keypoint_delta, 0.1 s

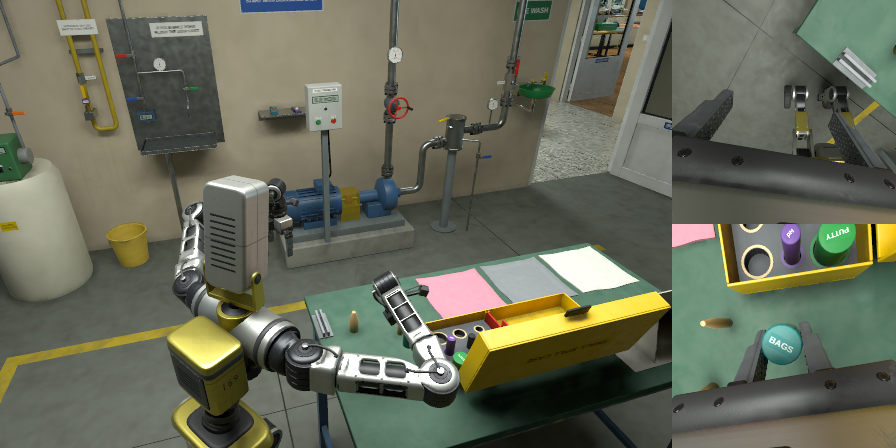R 205 895 953, 39 91 15, 36 0 -93, 35. L -204 784 1254, 0 100 0, 62 0 -79, 110. Base. Camera 1037, -1 49 87, 100 2 0

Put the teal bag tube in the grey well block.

R534483509514500469489500534 L500500500 B500500500
